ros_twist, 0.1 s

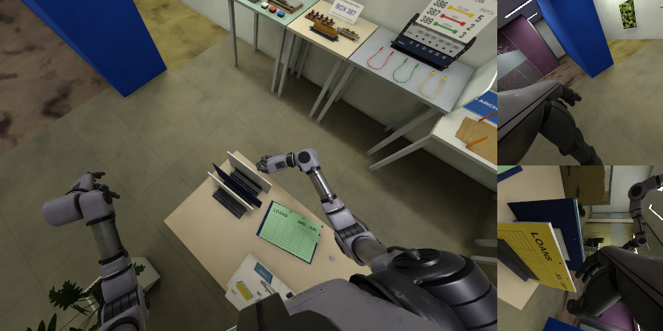R 481 -208 1054, 74 26 -63, -33 94 0, 40, tips 15 19 125, 23 74 126, 5 74 125, -11 40 66, -27 38 60. L 576 432 1166, 14 -6 -99, -92 -39 -11, 96, tips 15 12 123, 26 -105 124, 5 -106 125, -16 -106 122, -40 -102 103. Base. Camera 212 -21 1820, 34 -13 -93, -37 -93 0

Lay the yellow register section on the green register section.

right_twist: {linear: {x: 0.000, y: 0.000, z: 0.000}, angular: {x: 0.00, y: 0.00, z: 0.00}}
right_gripper: {position: 0.040}
right_thumb: {thumb_x: 0.000, thumb_y: 0.000, thumb_z: 0.000}
right_index: {index_x: 0.000, index_y: 0.000, index_z: 0.000}
right_middle: {middle_x: 0.000, middle_y: 0.000, middle_z: 0.000}
right_ring: {ring_x: 0.000, ring_y: 0.000, ring_z: 0.000}
right_little: {little_x: 0.000, little_y: 0.000, little_z: 0.000}
left_twist: {linear: {x: 0.000, y: 0.000, z: 0.000}, angular: {x: 0.00, y: 0.00, z: 0.00}}
left_gripper: {position: 0.096}
left_thumb: {thumb_x: 0.000, thumb_y: 0.000, thumb_z: 0.000}
left_index: {index_x: 0.000, index_y: 0.000, index_z: 0.000}
left_middle: {middle_x: 0.000, middle_y: 0.000, middle_z: 0.000}
left_ring: {ring_x: 0.000, ring_y: 0.000, ring_z: 0.000}
left_little: {little_x: 0.000, little_y: 0.000, little_z: 0.000}
cmd_vel: {linear: {x: -0.165, y: -0.097}, angular: {z: 0.46}}
